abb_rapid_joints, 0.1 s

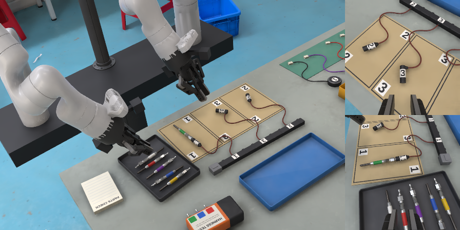R joints -23 41 -30 98 -23 40 97, 562 -193 75, 10 55 -83, 98 -19 0, 14. L joints 39 37 -17 100 -127 -54 58, 488 54 70, 43 25 -87, 55 -83 3, 22. Camera 1265 -492 794, -67 38 -64, 58 80 -14
T_ROB_R: MoveAbsJ [-23.1,41.4,-29.6,98.3,-23.1,40.4,97.5], vmax, fine, tool0;
T_ROB_R: g_MoveTo 14.4;
T_ROB_L: MoveAbsJ [38.6,37.1,-17.2,100.3,-127.4,-53.6,57.6], vmax, fine, tool0;
T_ROB_L: g_MoveTo 21.9;

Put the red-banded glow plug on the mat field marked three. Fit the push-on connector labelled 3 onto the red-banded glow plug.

T_ROB_R: MoveAbsJ [-21.5,43.4,-27.7,92.0,-17.3,48.4,99.6], vmax, fine, tool0;
T_ROB_L: MoveAbsJ [39.3,38.1,-17.2,98.7,-128.0,-55.5,58.0], vmax, fine, tool0;
